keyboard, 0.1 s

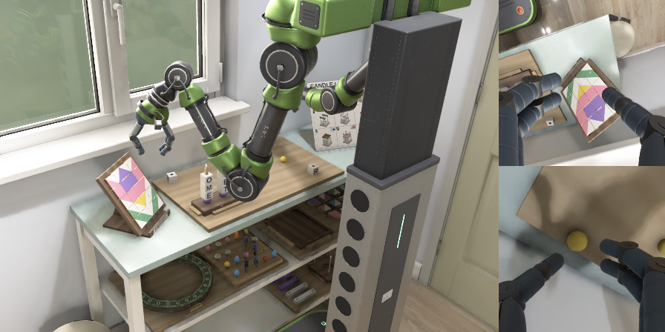R 135 990 2073, -16 98 -8, -10 -9 -99, 38, tips 0 -28 145, 12 27 147, -12 27 146. L -257 715 1343, -7 100 2, -96 -6 -27, 43, tips 0 30 146, 12 -30 146, -12 -29 146. Base. Camera 1075, 2 49 87, 100 -3 0

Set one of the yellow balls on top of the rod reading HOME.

R> x1
